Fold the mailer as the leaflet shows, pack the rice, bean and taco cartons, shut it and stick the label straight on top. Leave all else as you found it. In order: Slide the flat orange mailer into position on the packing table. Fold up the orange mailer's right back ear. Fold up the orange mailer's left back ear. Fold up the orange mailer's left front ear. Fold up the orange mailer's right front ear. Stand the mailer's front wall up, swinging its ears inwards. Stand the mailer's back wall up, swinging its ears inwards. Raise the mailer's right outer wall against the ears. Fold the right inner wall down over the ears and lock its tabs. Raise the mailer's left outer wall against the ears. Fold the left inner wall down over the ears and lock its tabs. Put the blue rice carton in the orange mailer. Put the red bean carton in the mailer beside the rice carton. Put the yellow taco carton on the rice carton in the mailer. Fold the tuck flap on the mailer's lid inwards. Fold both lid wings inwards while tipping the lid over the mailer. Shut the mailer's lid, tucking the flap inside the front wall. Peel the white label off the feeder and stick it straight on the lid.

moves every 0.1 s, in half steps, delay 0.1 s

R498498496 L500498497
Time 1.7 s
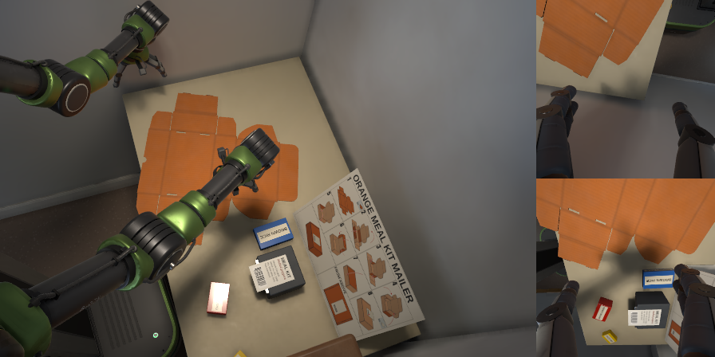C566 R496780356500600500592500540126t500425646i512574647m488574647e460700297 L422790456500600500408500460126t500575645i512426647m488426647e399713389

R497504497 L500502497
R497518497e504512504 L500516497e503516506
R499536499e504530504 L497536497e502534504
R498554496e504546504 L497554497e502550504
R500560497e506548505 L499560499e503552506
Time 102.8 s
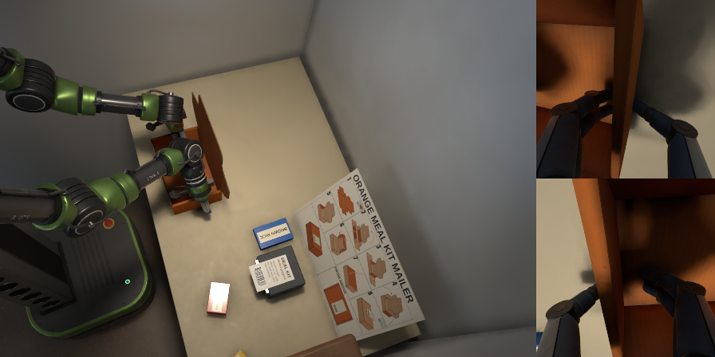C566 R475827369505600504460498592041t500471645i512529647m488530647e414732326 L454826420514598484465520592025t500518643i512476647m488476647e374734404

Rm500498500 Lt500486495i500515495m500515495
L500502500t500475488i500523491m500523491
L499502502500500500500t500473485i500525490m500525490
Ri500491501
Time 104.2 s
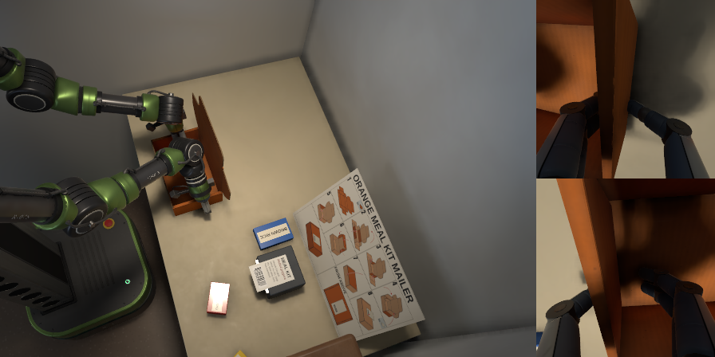C566 R475827369505600504460499592039t500471645i512526646m488528647e414732326 L454826420514598483465521591004t500509641i512488644m488488644e373734404

L482482492t500502500i500498500m500498500
L474468488t500502500i500497500m500497500
Ri500498502 L480446491t500503500i500497500m500497500
L489426495
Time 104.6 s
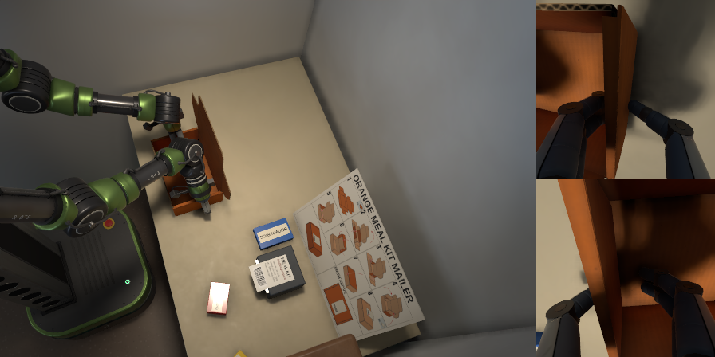C566 R475827369505600504460498592039t500471645i512526646m488528647e414732326 L451823419514598484465521592010t500512642i512485644m488485645e367736403

L498412499t500505501i500497500m500496500
Ri500499502 L501412498t500507502i500495501m500495501
L499430497t500508503i500495502m500495502
L499450497i500496502m500496502
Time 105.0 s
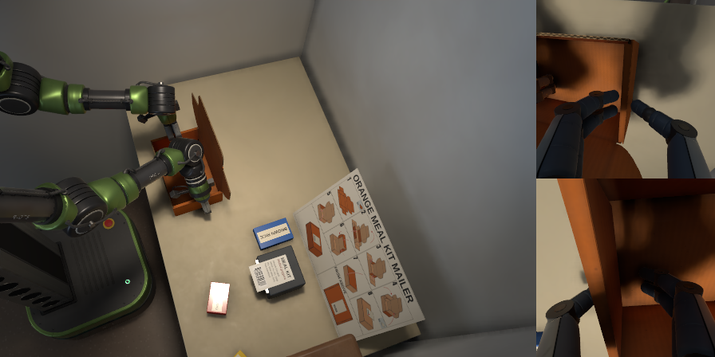C566 R475827369505600504460499592039t500471645i512527646m488528647e414731326 L450809419514598483465521591021t500518643i512481645m488481645e363737402

L501474498t500504502i500497501
Ri500500503 Lm500498500
hold
Lt500495500i500504500m500505500
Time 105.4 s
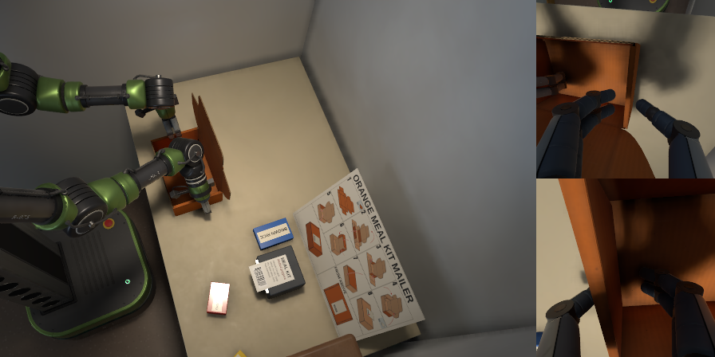C566 R475827369505600504460499592039t500471645i512527646m488528647e414731326 L450804419514598483465521591029t500523645i512477646m488477646e363737402

Lt500495500m500504500
Lt500495500i500504500m500505500
Ri500501503 Lt500495500i500504500m500505500
Lt500495500i500504500
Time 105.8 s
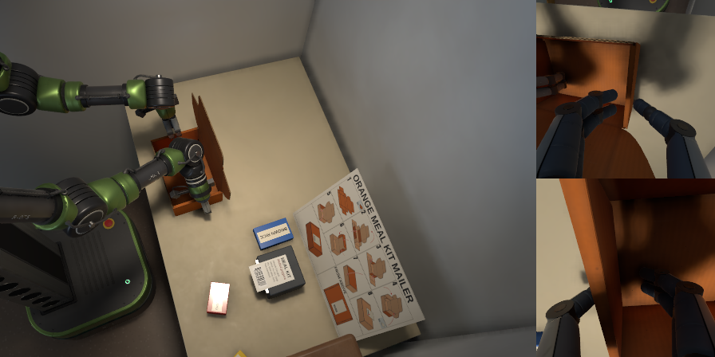C566 R475827369505600504460499592039t500471645i512527646m488528647e414731326 L450804419514598483465521591020t500518645i512481646m488482646e363737402

Lt500495500i500504500m500505500
Lt500495500i500504500m500505500
Ri500502503 Lt500495500i500504500m500505500
Lt500495500i500504500m500505500
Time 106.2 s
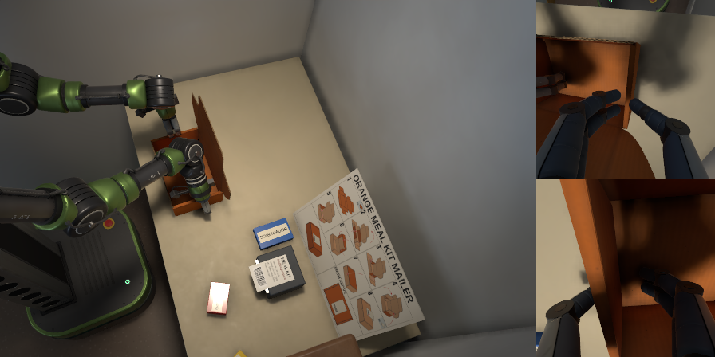C566 R475827369505600504460499592039t500471645i512527646m488528647e414732326 L450804419514598483465521591008t500512645i512486646m488488647e363737402

Lt500495500i500504500m500505500
Lt500495500i500504500m500505500
Lt500497500i500504500m500505500
Ri500503503 Li500504500
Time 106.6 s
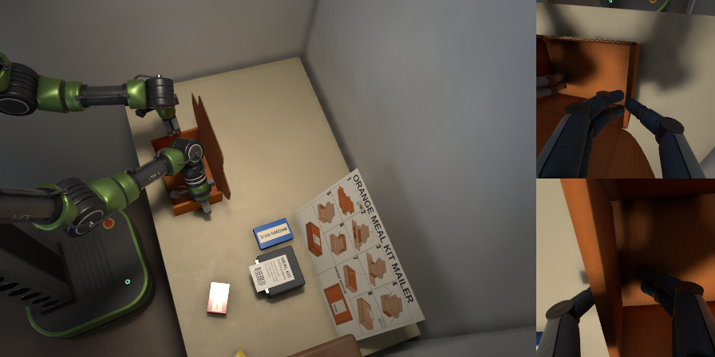C566 R475827369505600504460499592039t500471645i512527646m488528647e414732326 L450804419514598483465521591000t500506646i512491646m488493647e363737402

Li500504500
Lt500495498i500502499m500504498
L501502498t500487493i500508496m500511495
Ri500503503 Lt500479487i500515492m500517491
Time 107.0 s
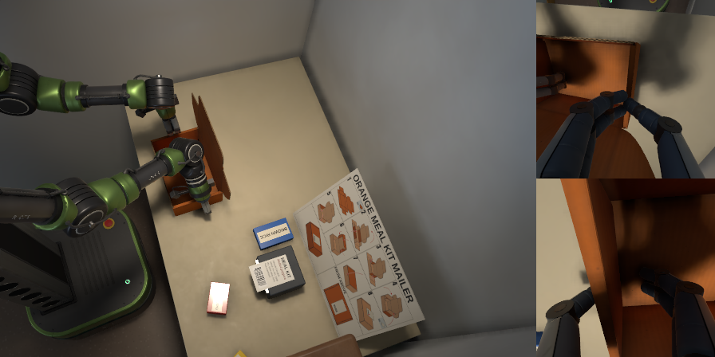C566 R475827369505600504460499592040t500471645i512527646m488528647e414732326 L450804419514598483465521591000t500504645i512494646m488496647e363737402

Lt500484490i500512494m500514493
Lt500491495i500506497m500509496
Lt500499500i500501500m500503499
Ri500504503 Lt500502501i500498501m500500499
Lm500500499
hold
Lm500501500
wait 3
L501502498
hold
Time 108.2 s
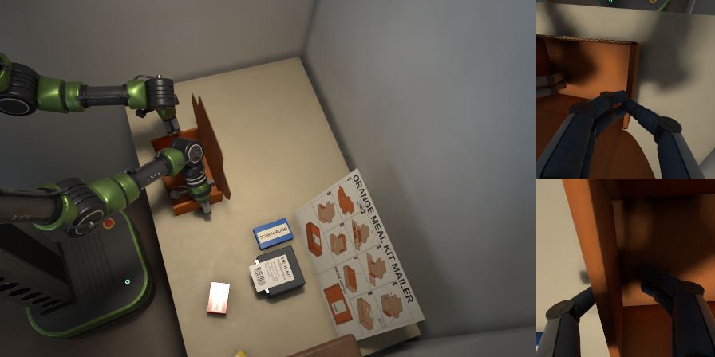C566 R476827369505600504460499592040t500471645i512528646m488528647e414732326 L450804419514598483465521591000t500503644i512494646m488496646e363737402

hold
Ri500504504
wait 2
Ri500505503 L499510497
L497528497
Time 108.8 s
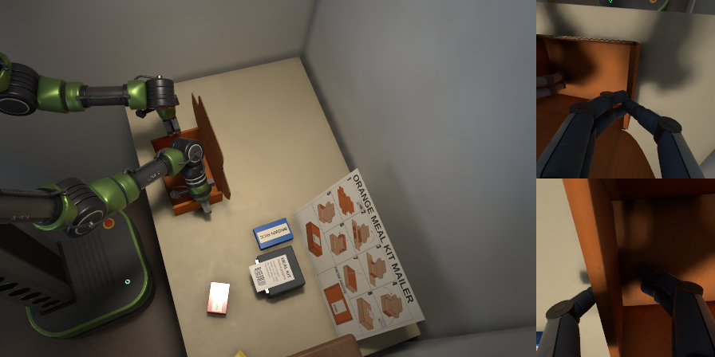C566 R476827369505600504460499592040t500471645i512528647m488528647e414732326 L450805419514598483465521592000t500503644i512494646m488496646e363737402

L497538497
L496536498
Ri500505503 L498530499
L499534497t500495498i500506498m500506497
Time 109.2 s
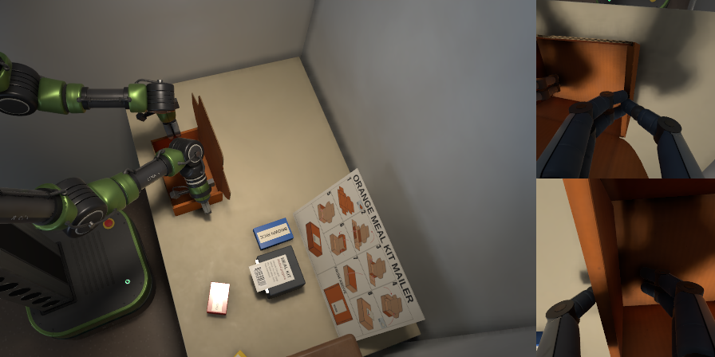C566 R475827368505600504460499592040t500471645i512528647m488528647e414731326 L450809419514598484465521592000t500501642i512493646m488495647e364736403

R496514494 L499536497t500485491i500515493m500516492
R494506493496502498500 L500536496499498502500t500476483i500524487m500525485
R494496495 L498528499
R493490497496504498500 L497518503t500481488i500518492m500520491
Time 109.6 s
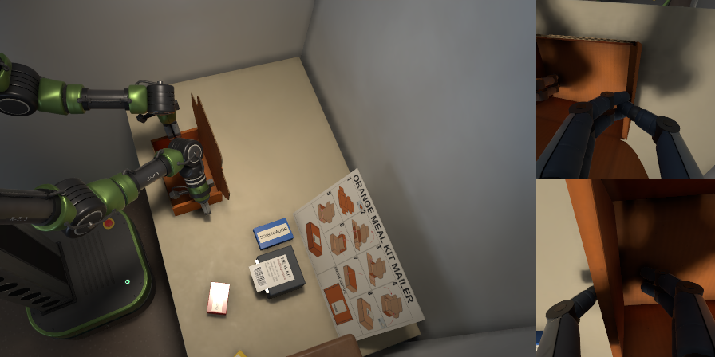C566 R475826368506600503461499592041t500471645i512530648m488528647e413732326 L450810418515597483465521591000t500496639i512498642m488499642e365736402

R493466497504502502500 L496508505t500485492i500513495m500516494
R492434490515502507500i500501500 L495500506t500488494i500510496m500513496
R489406480526498512500i500497498 L494490504t500491496i500508497m500510497
R485394471532498512500i500496498 L496474500t500495498i500505499m500508498
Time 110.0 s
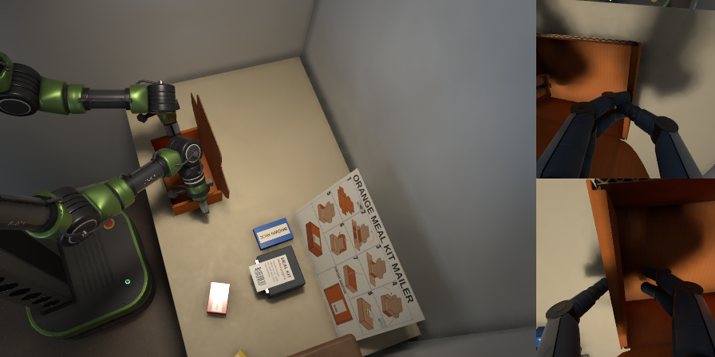C566 R474817367503600509462493592042t500471645i512531649m488528647e408735319 L450810419514598483465521591000t500497641i512497644m488498645e364737402

R486412474528498511500i500497498 L496470498m500508497
R490446482i500498499 Lt500502501i500501500m500502499
L496490498t500506502i500497501m500499500
R498494499
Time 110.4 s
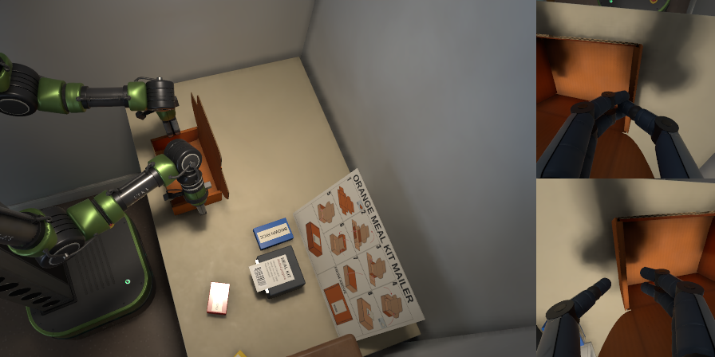C566 R472806363499598522462480590040t500471645i512528647m488528647e402737311 L450806418514598483464521591000t500499642i512496646m488497646e363737402

hold
hold
Lm500499500
Lt500505501
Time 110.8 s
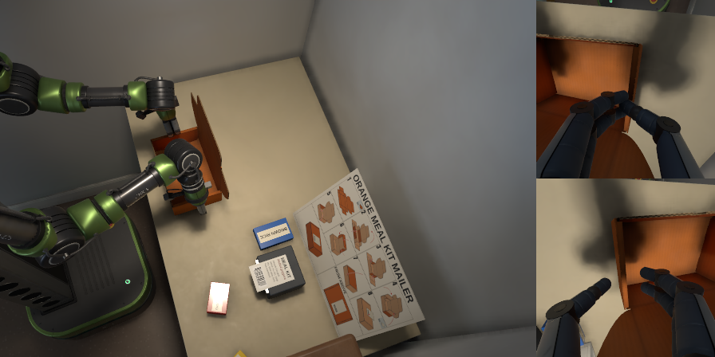C566 R472806364498598521462480590040t500471645i512528647m488528647e402737311 L450806419514598483464521591000t500500642i512495646m488497646e363737402

L496498498
Li500497501m500498501
R498500499
Lt500505502
Lm500497501
hold
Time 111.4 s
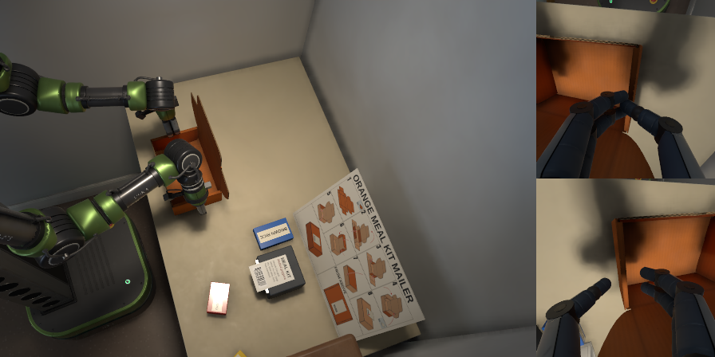C566 R472806364498598521462480590040t500471645i512528647m488528647e402737311 L450806419514598483464521591000t500502642i512493646m488498646e363737402

R499498497502504501500t500495501i500505500m500505500 L497496501499498497500t500505501m500496501
R500492491503516503500t500486501i500513500m500513500 L497482512496486494500t500511502i500495500m500490502
R498486484506532505500t500479500i500521500m500521500 L495466522494470489500t500520503i500488501m500481503
R498488479507542508500t500475500i500525500m500525500 L493458530491460485500t500521502i500485500m500480501
R498494479507546508500t500474499i500526499m500526499 L492458532490456482500t500514501i500488500
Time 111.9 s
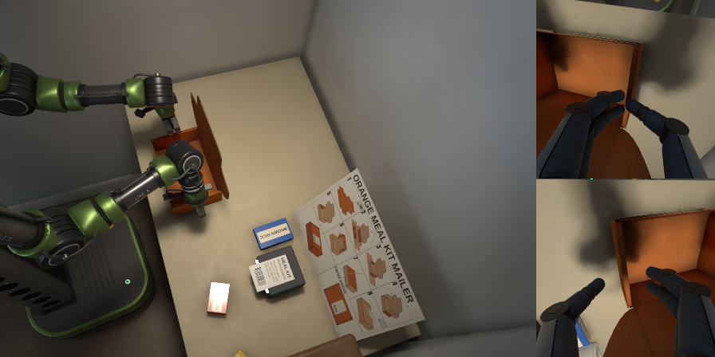C566 R473805362499597524473477593072t500455646i512544647m488544647e402737310 L450802421520597483456524587014t500516644i512486647m488485648e360737403

R498498479508548510500i500518499m500518499 L494462532490456482500
R500500480509548509500 L495464531490456484500t500501500m500498499
R501500478509548509500 L495464531490456484500i500499500
R501502478507546508500 L495462531491456485500t500499501
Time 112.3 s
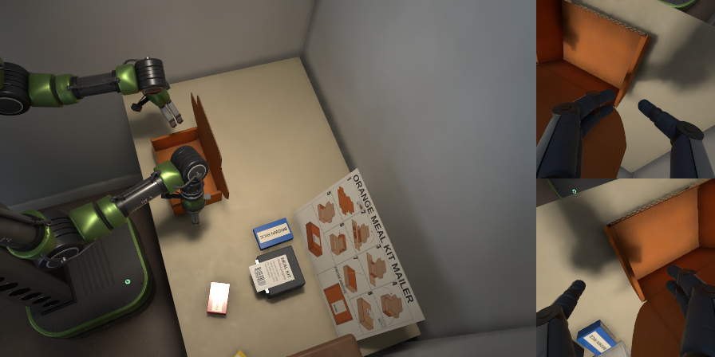C566 R473804359501596529501471596115t500433645i512565647m488565647e402737309 L449796426533593484439534571033t500526644i512477647m488476647e357738403

R501500478507548510500 L492464532492456483500i500501500m500501500
R501500478507548510500 L493464530490458482500
R503500479509548509500 L493464530490456482500t500499500
R503502479509546509500 L495462531490456482500m500501500
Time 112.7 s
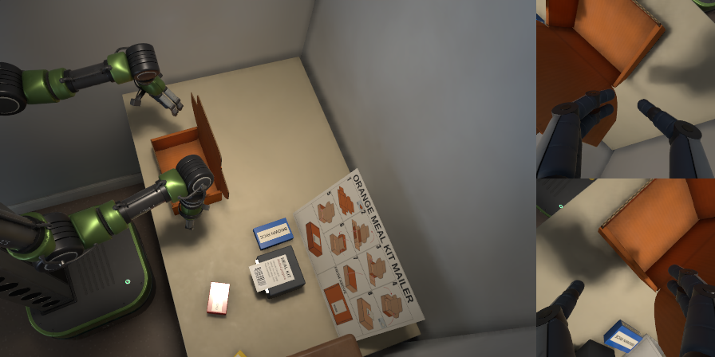C566 R473804356505595532529468590116t500433645i512565647m488566647e402737308 L449789432546588489427544551031t500525645i512477647m488477647e353738403

R505502480509546509500 L495464531490456482500t500499500
R505502480507546510500 L495464531490456482500
R506500483507548510500 L495464531490458484500
R507500484507548508500 L493464530491456485500
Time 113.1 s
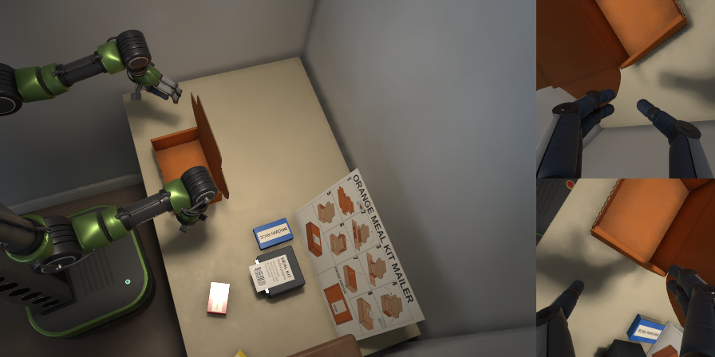C566 R474805352510593535554466577116t500433645i512565647m488566647e402738307 L448783437556583498421555528030t500524645i512477647m488477647e350739403

R509500484509548509500 L495462531491456485500
R509500484509546509500 L494462528490456482500
R511500485509546509500 L496464529490458482500
R512500483509546509500 L496464529490458482500
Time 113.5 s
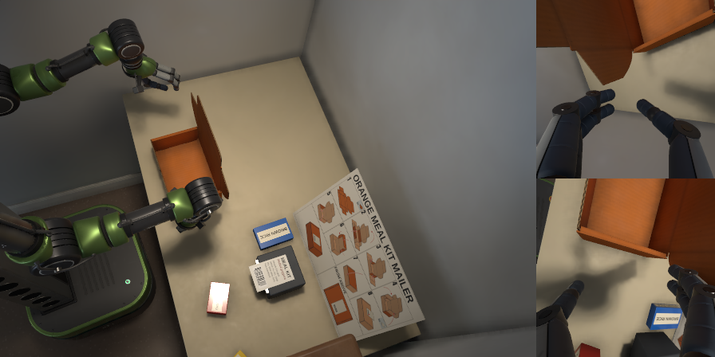C566 R476805350515592536575466557116t500433645i512565647m488566647e402738305 L448777443563577509422563505030t500524645i512477647m488477647e348739402

R514500484509548509500 L495464531490456482500
R515500487509548509500 L496464529492458483500
R517500488507548508500 L496470524493464486500
R517500488507548508500 L496476518493472490500
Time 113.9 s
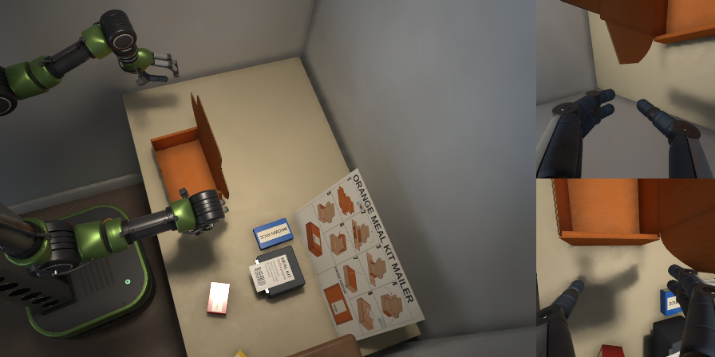C566 R479805348520591536589468531116t500433645i512565647m488566647e403738304 L447771448567571521431570482030t500524645i512477647m488477647e347739402

R518500489507548508500 L498486510496484494500
R518500489509546509500
R520500489509546509500
R522500490509546509500
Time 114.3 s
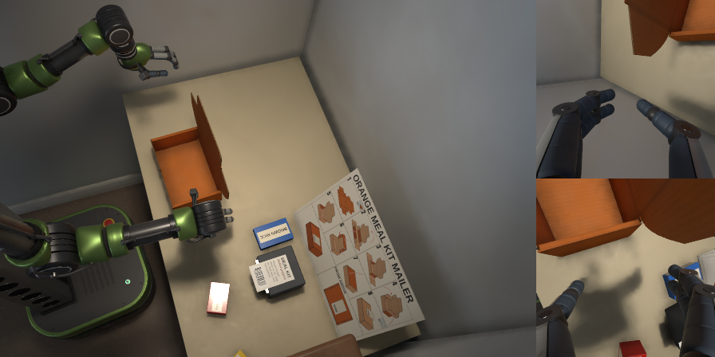C566 R482805346525591534596472504116t500433645i512566647m488566647e403738304 L447768450567570526435572474030t500524645i512477647m488477647e347739402

R524500491509548509500
R524500491509548509500
R526500492507548508500
R526500492507548508500
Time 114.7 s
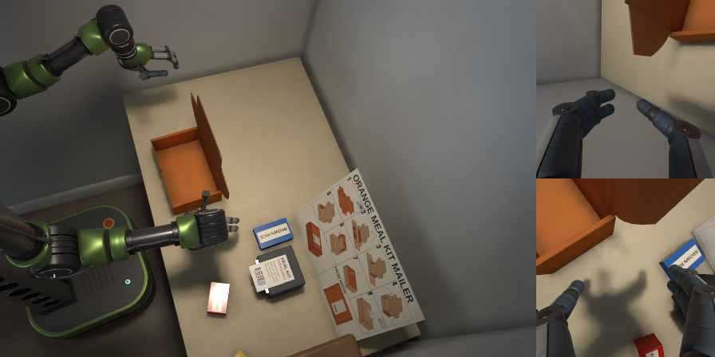C566 R487806344530590531594477475116t500433645i512566647m488566647e404738303 L447768450567570526435572474030t500524645i512477647m488477647e347739402

R527500494507546508500
R527500493509546509500
R529500493509546509500
R531500494509548509500
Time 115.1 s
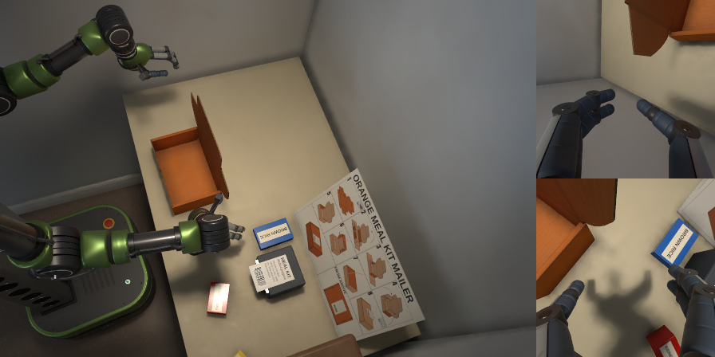C566 R492806343533591526585484449116t500433645i512566647m488566647e405737303 L447768450567570526435572474030t500524645i512477647m488477647e347739402

R532500497509548509500
R533500495507548508500
R533498495507548508500
R531500494507548508500
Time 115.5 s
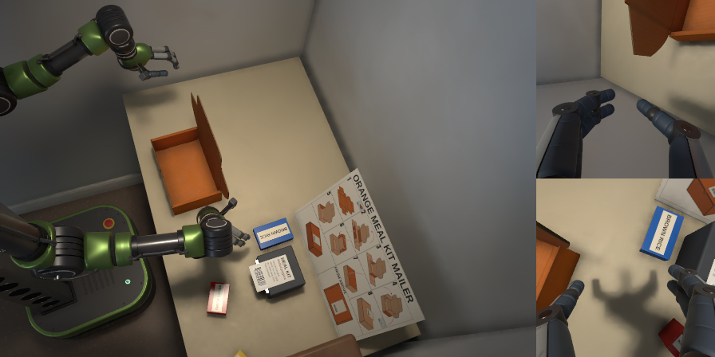C566 R498806342535592521568491427116t500433645i512566647m488566647e407737303 L447768450567570526435572474030t500524645i512477647m488477647e347739402

R533500495509546509500
R532500497508544506500
R528498497506538505500
R519498497505530504500
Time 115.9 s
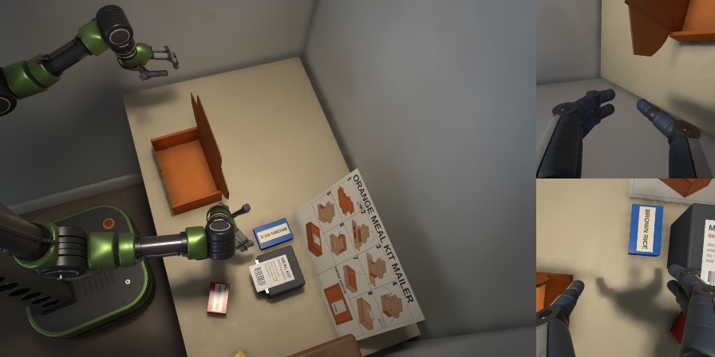C566 R504806341535592516546498411116t500433645i512566647m488566647e409737303 L447768450567570526435572474030t500524645i512477647m488477647e347739402

R510498498504518502500
hold
hold
R498498499500500500500
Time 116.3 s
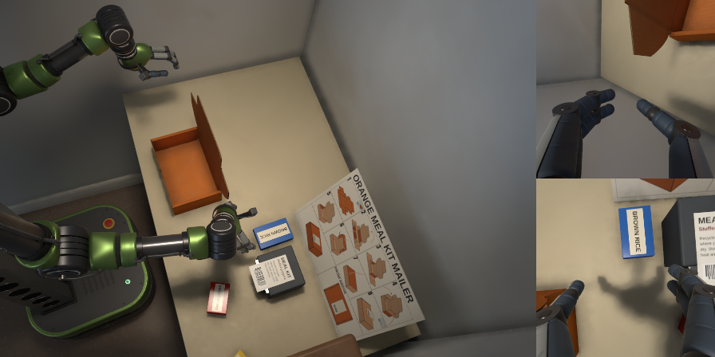C566 R506806341535593513536500407116t500433645i512566647m488566647e409737303 L447768450567570526435572474030t500524645i512477647m488477647e347739402

hold
B501500500
B509499500
B522498500
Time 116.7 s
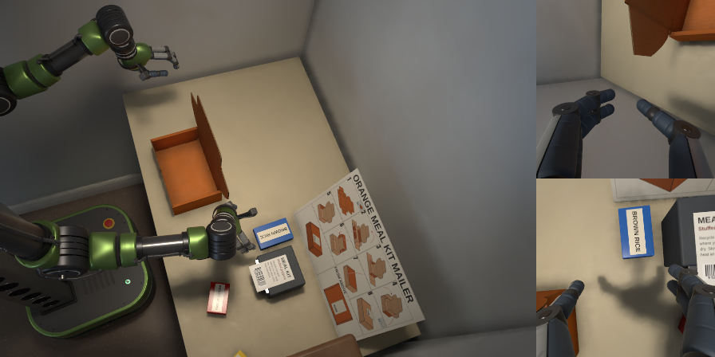C566 R506806341535593514536500407116t500433645i512566647m488566647e410737303 L448768450567569526435572475030t500524645i512477647m488477647e348739402

B535496500
B539496500
B535496500
B524498500
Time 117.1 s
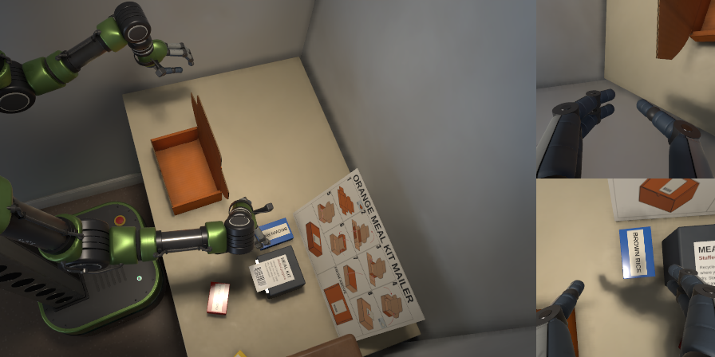C566 R521807346535593513536500407116t500433645i512566647m488566647e424737308 L463769456567570526435572474030t500524645i512477647m488477647e362739407

hold
hold
hold
hold
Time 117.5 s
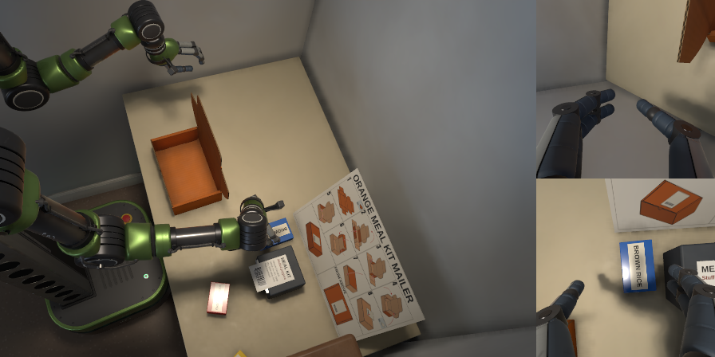C566 R522806346535593514536500407116t500433645i512566647m488566647e425737308 L463768456567569526435572475030t500524645i512477647m488477647e363739407

R507504503
hold
hold
hold
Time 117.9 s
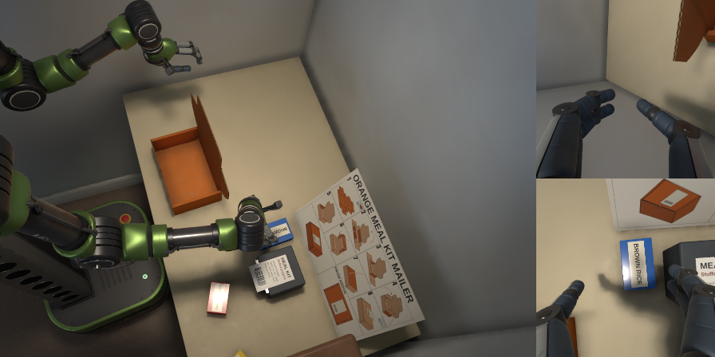C566 R523807347535593513536500407116t500433645i512566647m488566647e426736309 L465769456567570526435572474030t500524645i512477647m488477647e364739408

hold
hold
hold
hold
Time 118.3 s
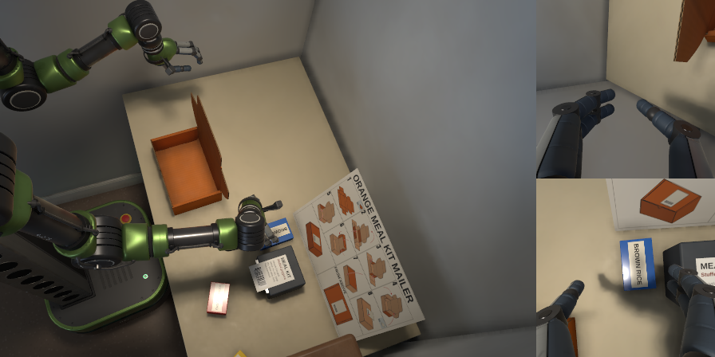C566 R522806346535593514536500407116t500433645i512566647m488566647e426737309 L464768456567569526435572475030t500524645i512477647m488477647e364739408

R508522497
R514544493500498500500 L500500500
R519560493
R521562496
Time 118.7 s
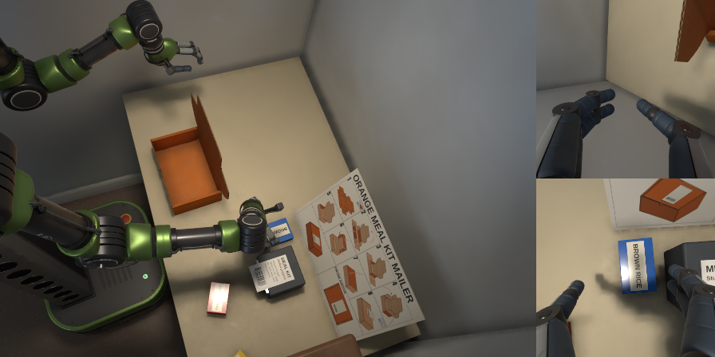C566 R525812346535593514537500407116t500433645i512566647m488566647e430736309 L464769456567570526435572474030t500524645i512477647m488477647e364739408

R522560501
R522558505
R518552508
R514542508
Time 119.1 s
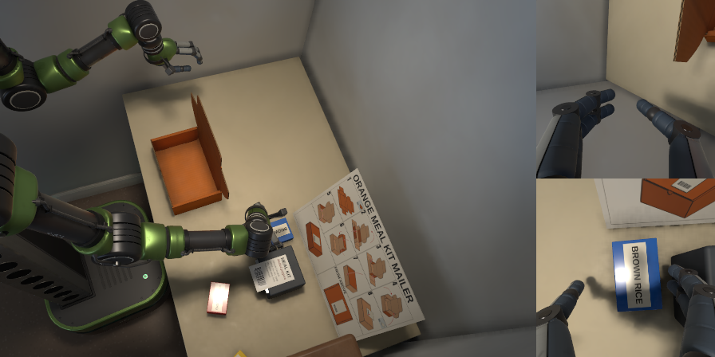C566 R529823347535593514537500407116t500433645i512566647m488566647e439733310 L464768456567570526435572475030t500524645i512477647m488477647e364739408

R504526515
R494510524
R487500529
R485498528t500505500i500499500m500499500
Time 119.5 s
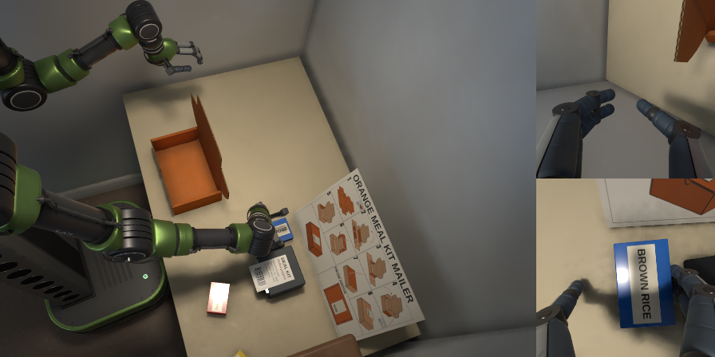C566 R529826350535593514537500407116t500433645i512566646m488566646e442731312 L464768456567570526435572475030t500524645i512477647m488477647e364739408

R492498512t500512500i500499500
R501498492t500503501i500497501m500497501
R509498475t500503502i500494502m500494502
R510496469t500507501i500489501m500489501
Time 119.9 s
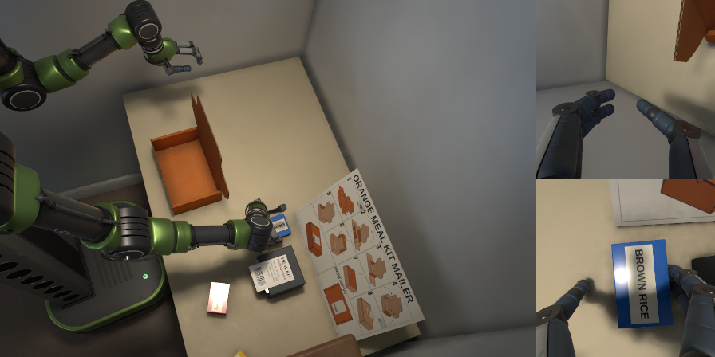C566 R529826350535593514537500407107t500439646i512563647m488563647e442731312 L464768456567570526435572474030t500524645i512477647m488477647e364739408

Rt500502499i500499499m500498499
R501496487t500501499i500499499m500499499
R499498497t500500499i500498499m500498499
Rt500504500m500496500
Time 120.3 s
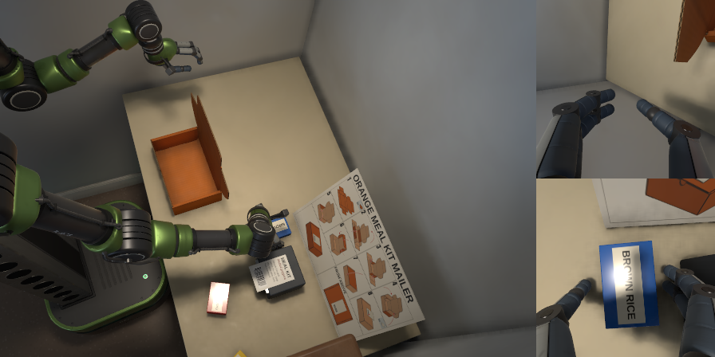C566 R530826347535593514537500407098t500443646i512558647m488558647e442731311 L464768456567570526435572475030t500524645i512477647m488477647e364739408

Ri500496500m500496500
Rt500504500i500495500m500495500
Rt500504500i500495500
Rt500504500i500495500m500495500
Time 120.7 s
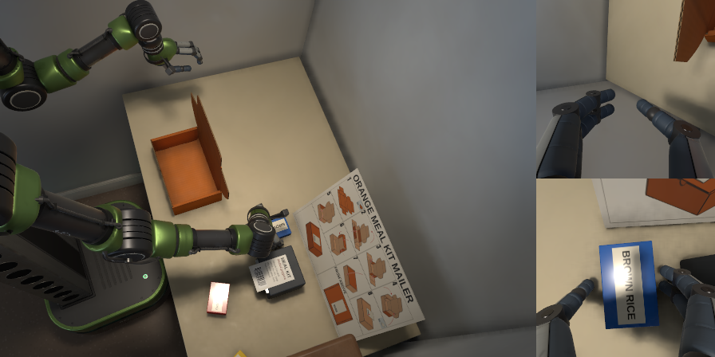C566 R530826348535593514537500407087t500448646i512552647m488552647e442731311 L464768456567570526435572474030t500524645i512477647m488477647e364739408

Rt500504500i500495500m500495500
Rt500504500i500495500m500495500
Rt500504500i500495500m500495500
Rt500504500i500495500m500495500
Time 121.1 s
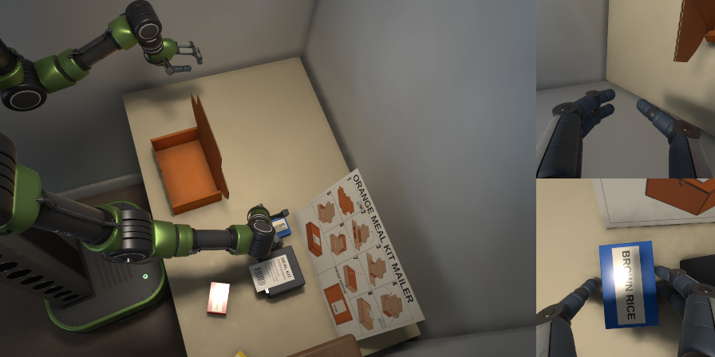C566 R530826348535593514537500407077t500453646i512547647m488547647e442731311 L464768456567570526435572474030t500524645i512477647m488477647e364739408

Rt500504500i500495500m500495500
Rt500504500i500495500m500495500
Rt500504500i500495500m500495500
R498498499t500505500i500495500m500495500
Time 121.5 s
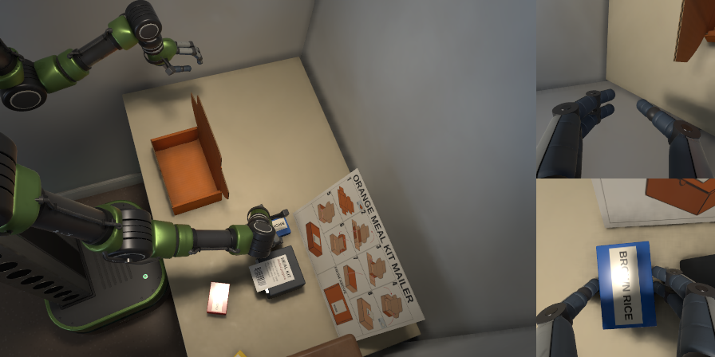C566 R530826347535593514537500407068t500457646i512542647m488542647e442731311 L464768456567570526435572475030t500524645i512477647m488477647e364739408

Rt500501500i500499500m500499500
Rt500505499i500497500m500497500
Rt500508499i500494500m500494500
Rt500509499
Rt500510499i500492499m500492499
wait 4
R498496499
hold
hold
hold
R485464495 L491494496
R469432490 L486490492
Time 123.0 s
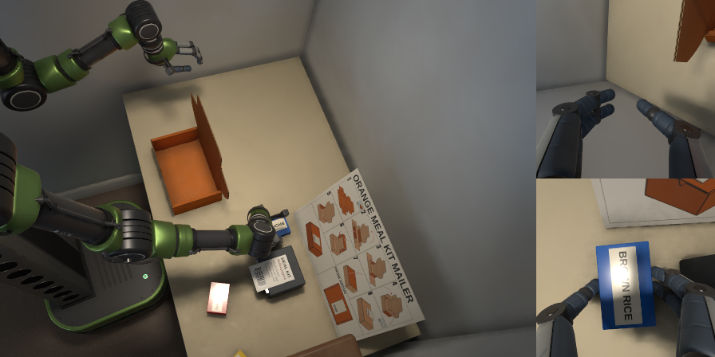C566 R530826347535593514537500407065t500459645i512541647m488541647e441732311 L464768456567570526435572475030t500524645i512477647m488477647e364739408

R441410484 L480488486
R415410479 L476488485
R397418475502500501500 L481492489
R393422476
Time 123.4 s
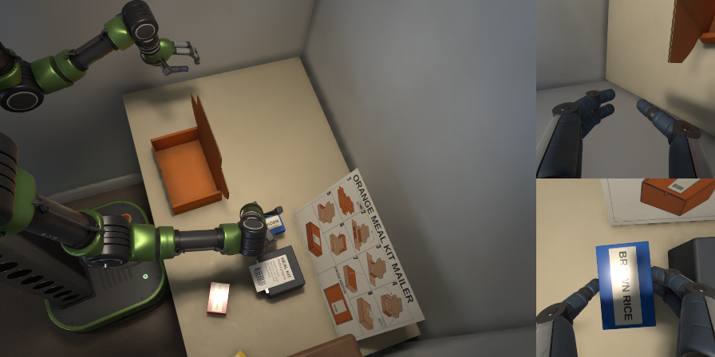C566 R520812345535593514537500407065t500459645i512541647m488541647e421738308 L461767454567570526435572474030t500524645i512477647m488477647e361739406

R392426477
R391428479
R390428481 L500498500
R394428483
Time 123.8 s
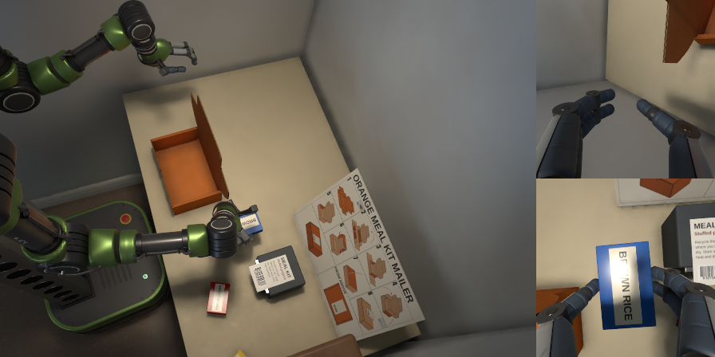C566 R501800341535593514537501407065t500459645i512541647m488541647e401739305 L461767454567570526435572474030t500524645i512477647m488477647e361739406

R409436487498500499500
R430450490
R459470494
R482486496
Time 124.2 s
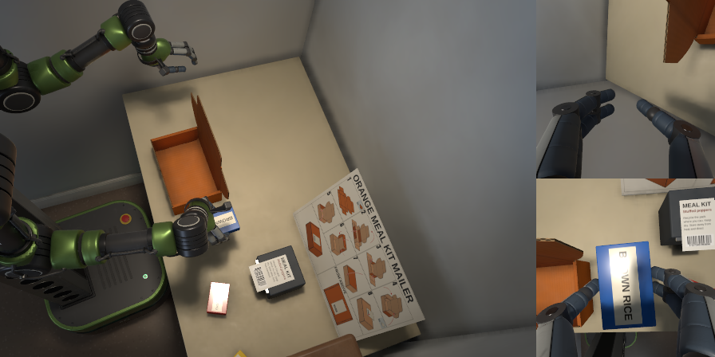C566 R486789339535593514537500407065t500459645i512541647m488541647e387737303 L461766454567570526435572474030t500524645i512477647m488477647e361739406

hold
R498498499
hold
hold
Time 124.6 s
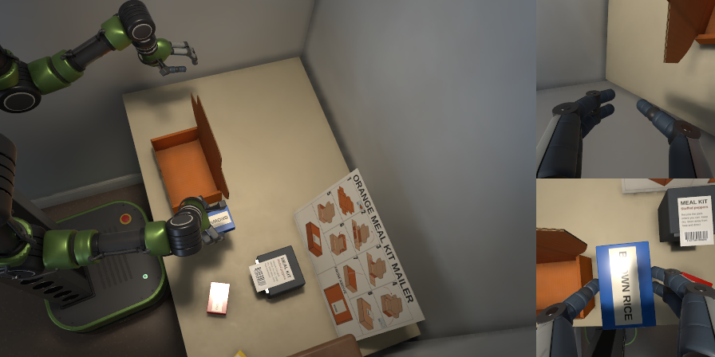C566 R486789339535593514537500407065t500459645i512541647m488541647e387737303 L461767454567570526435572474030t500524645i512477647m488477647e361739406

hold
hold
R496500498
hold
